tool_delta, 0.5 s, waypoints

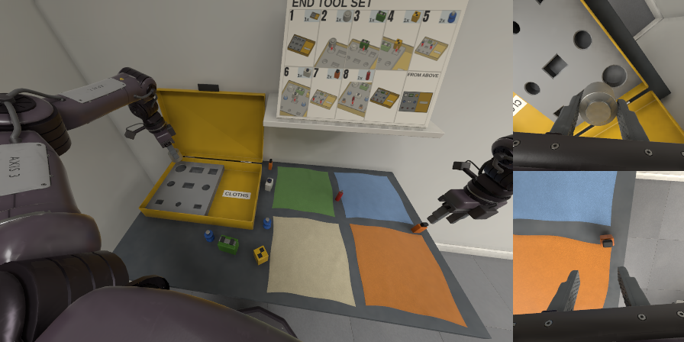R 569 475 264, 0 100 0, 100 0 1, 50. L -347 453 559, 10 99 7, -60 1 80, 47. Base. Head 22 45. Camera 608, 0 71 70, 100 0 0

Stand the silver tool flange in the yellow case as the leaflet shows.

R500500500500500500500 L497536535499513500490 B500500500
